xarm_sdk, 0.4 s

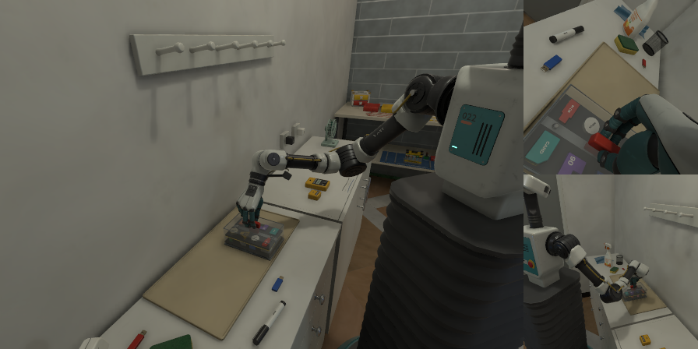R 464 -365 914, 2 -2 -100, 69 73 0, 9, tips 15 34 125, 24 59 125, 6 58 125, -10 43 56, -22 42 51. Base. Camera 630 383 1487, -23 -86 -45, -96 27 -3
arm.set_servo_cartesian([463.7, -365.1, 914.0, 179.9, 1.4, 136.6])
arm.set_gripper_position(83)
arm.move_thumb(14.8, 34.3, 124.5)
arm.move_index(23.9, 58.8, 125.0)
arm.move_middle(5.8, 58.4, 125.4)
arm.move_ring(-10.2, 43.2, 55.7)
arm.move_little(-21.9, 41.7, 50.7)
base.move(0.0, 0.0, 0.0)

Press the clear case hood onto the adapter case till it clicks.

arm.set_servo_cartesian([462.3, -364.8, 903.2, 179.9, 1.4, 136.6])
arm.set_gripper_position(0)
arm.move_thumb(15.9, 48.4, 120.2)
arm.move_index(23.0, 53.4, 123.4)
arm.move_middle(5.4, 49.8, 121.5)
arm.move_ring(-10.4, 43.5, 55.6)
arm.move_little(-21.4, 41.3, 51.2)
base.move(0.0, -0.1, 0.0)
